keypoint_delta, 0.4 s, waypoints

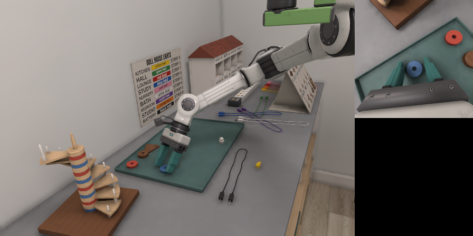R -91 483 761, -46 80 -39, -64 0 77, 52. Base. Camera 509, -4 38 92, 100 10 0

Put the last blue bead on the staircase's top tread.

R500499500487501517514500485 B500500500
